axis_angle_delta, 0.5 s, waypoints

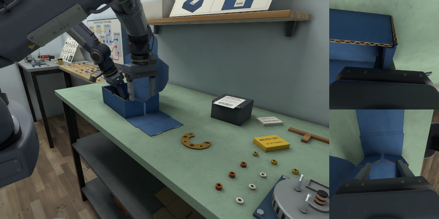R 528 -116 87, 0 0 -100, -100 6 0, 79. L 570 114 19, 37 -3 -93, 9 100 0, 10. Base. Camera 120 -695 315, 62 68 -38, 74 -67 0

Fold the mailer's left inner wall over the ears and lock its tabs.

right position: 0.0 -0.8 2.2; rotation: 0.02 0.03 -1.00 3.0; gripper: 3.9
left position: 0.1 -0.1 -1.6; rotation: -0.16 -0.99 0.00 1.5; gripper: 5.0
base: 0.0 0.0 0.0
